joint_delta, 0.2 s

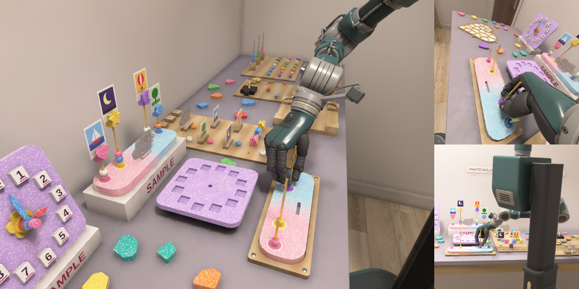R joints 10 48 -47 123 22 -52 48, 399 -66 873, -5 25 -97, 96 28 2, 12, tips 15 33 125, 24 61 125, 6 60 125, -10 40 66, -22 39 60. Torso joints 802. Base. Camera 669 381 1255, -20 -83 -52, -97 23 1

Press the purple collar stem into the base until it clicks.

R498500500497498504499492t500505500i500495500m500495500r500500500l500500500 B500500500
